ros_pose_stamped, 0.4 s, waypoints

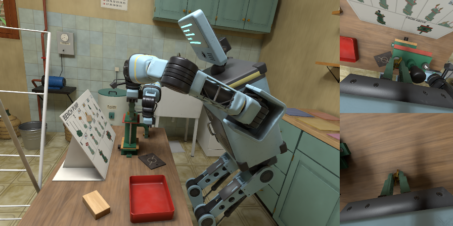R 432 -172 12, 0 0 -100, 0 -100 0, 16. L 521 32 216, 0 -1 -100, -1 -100 1, 16. Base. Camera 512 928 537, -18 -93 -32, -98 15 11
right_pose: {position: {x: 0.4319, y: -0.1721, z: 0.0123}, orientation: {x: -1.000, y: 0.000, z: -0.001, w: 0.000}}
right_gripper: {position: 0.0163}
left_pose: {position: {x: 0.5210, y: 0.0316, z: 0.2165}, orientation: {x: 1.000, y: -0.005, z: -0.001, w: 0.006}}
left_gripper: {position: 0.0158}
base: {forward: 0.0000, left: 0.0000, turn_left: 0.000}

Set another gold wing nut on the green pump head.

right_pose: {position: {x: 0.4319, y: -0.1722, z: 0.0253}, orientation: {x: -1.000, y: 0.000, z: -0.001, w: 0.001}}
right_gripper: {position: 0.0001}
left_pose: {position: {x: 0.5213, y: 0.0317, z: 0.2162}, orientation: {x: 1.000, y: -0.005, z: -0.001, w: 0.005}}
left_gripper: {position: 0.0000}
base: {forward: 0.0001, left: 0.0001, turn_left: 0.000}
